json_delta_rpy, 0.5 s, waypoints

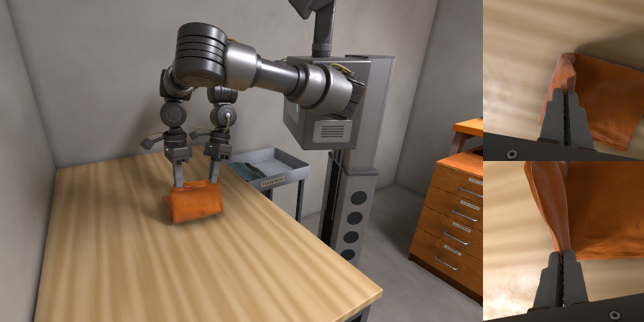R 419 175 920, 18 35 -92, 49 -84 -22, 3. L 518 233 940, 0 13 -99, 43 -89 -12, 3. Base. Camera 353 964 1320, -3 -92 -39, -100 4 0

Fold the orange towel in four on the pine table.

{"right": {"position": {"x": -15.8, "y": 24.0, "z": 0.3}, "rotation": {"roll": -0.1, "pitch": 0.1, "yaw": 3.3}, "grip": 0.00}, "left": {"position": {"x": -18.5, "y": 29.5, "z": -0.8}, "rotation": {"roll": -0.2, "pitch": 0.0, "yaw": 2.8}, "grip": 0.01}, "base": {"forward": 4.5, "left": -0.1, "turn_left": -2.3}}
